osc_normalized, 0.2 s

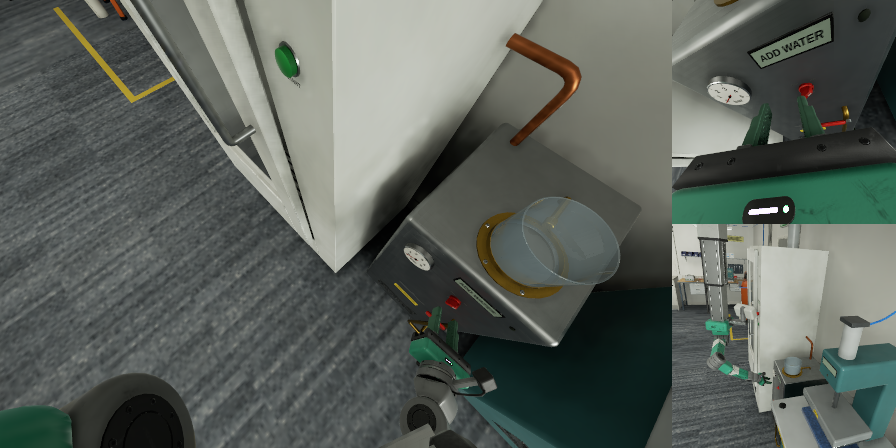R 448 -51 741, 69 52 -50, 48 -85 -22, 37. Base. Camera 219 52 1301, 13 34 -93, 94 -35 0

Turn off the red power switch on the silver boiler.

[0.023, -0.004, -0.047, 0.185, -0.069, -0.130, 0.32, 0.000, 0.000, 0.000]
